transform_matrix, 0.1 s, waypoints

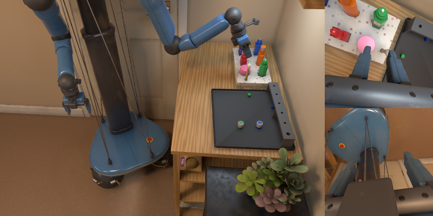R 148 -225 807, -14 2 -99, -35 -94 3, 94. L 337 628 1006, 18 40 -90, 95 -30 5, 32. Base. Camera 1224 -178 1821, -65 25 -72, 40 92 -5
right matrix: 0.928 -0.347 -0.138 0.148 -0.348 -0.937 0.020 -0.225 -0.137 0.030 -0.990 0.807; gripper: 0.094
left matrix: 0.252 0.951 0.177 0.337 0.866 -0.303 0.397 0.628 0.432 0.054 -0.900 1.006; gripper: 0.032
base: 0.000 0.000 0.000

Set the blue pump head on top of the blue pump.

right matrix: 0.928 -0.347 -0.138 0.148 -0.348 -0.937 0.020 -0.225 -0.136 0.029 -0.990 0.807
left matrix: 0.275 0.935 0.223 0.361 0.799 -0.351 0.488 0.603 0.534 0.044 -0.844 1.003; gripper: 0.031
base: 0.000 0.000 -0.001
